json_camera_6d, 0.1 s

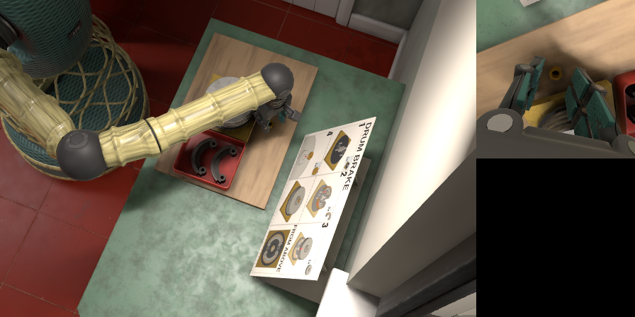R 89 -108 1851, -1 33 94, -84 51 -19, 42. Camera 1766, 1 -34 -94
{"arm": {"position": [0.089, -0.108, 1.851], "rotation": [0.543, 0.793, -0.277, -0.840, 0.510, -0.186], "gripper": 0.042}}

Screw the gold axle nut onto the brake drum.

{"arm": {"position": [0.088, -0.108, 1.854], "rotation": [0.547, 0.790, -0.276, -0.837, 0.514, -0.186], "gripper": 0.042}}
